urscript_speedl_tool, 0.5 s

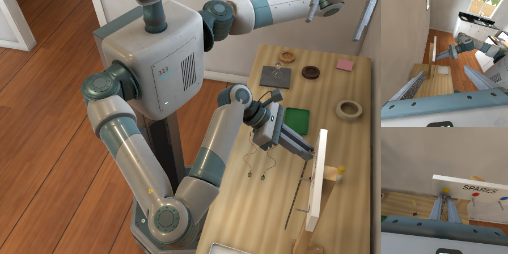R 257 821 586, 75 61 -24, -30 0 -95, 15. L 344 607 848, -41 57 -71, -91 -34 25, 128. Camera 2057, -6 76 65, 100 7 0

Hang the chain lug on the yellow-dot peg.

speedl(in_tool([-0.001, 0.000, 0.000, 0.00, 0.00, 0.00]), a=5) # right
rq_move(193) # right
speedl(in_tool([0.000, 0.000, 0.000, 0.00, 0.00, 0.00]), a=5) # left
rq_move(0) # left
